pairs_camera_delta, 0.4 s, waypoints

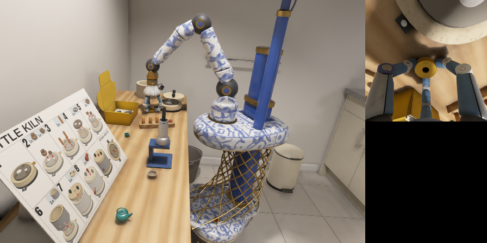R -180 -67 1375, -9 91 40, 44 39 -81, 40, tips 0 -30 146, 25 14 146, -22 13 145. Base. Camera 1368, 8 -91 -40

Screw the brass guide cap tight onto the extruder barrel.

position x=+2 y=-30 z=-15 rotation rx=+0.0 ry=-3.0 rz=+0.5 grip=-15 thumb thumb_x=+0 thumb_y=+14 thumb_z=-5 index index_x=-17 index_y=-10 index_z=-7 middle middle_x=+17 middle_y=-10 middle_z=-8 | base forward=+0 left=+0 turn_left=+0.0
